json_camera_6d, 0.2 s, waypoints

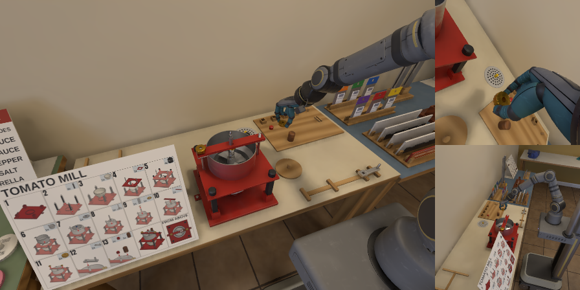R 229 -80 719, 7 74 67, -56 -53 64, 14, tips 13 20 104, 13 56 105, 6 37 53. Base. Camera 1409, -6 -73 -68
{"arm": {"position": [0.229, -0.080, 0.719], "rotation": [-0.828, 0.418, -0.374, -0.556, -0.526, 0.643], "gripper": 0.014, "thumb": [0.013, 0.020, 0.104], "index": [0.013, 0.056, 0.105], "middle": [0.006, 0.037, 0.053]}, "base": [0.000, 0.000, 0.000]}

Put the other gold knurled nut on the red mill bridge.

{"arm": {"position": [0.184, -0.078, 0.664], "rotation": [-0.688, 0.517, -0.509, -0.722, -0.419, 0.550], "gripper": 0.001, "thumb": [0.014, 0.031, 0.102], "index": [0.014, 0.045, 0.102], "middle": [0.005, 0.036, 0.054]}, "base": [0.000, 0.001, 0.000]}
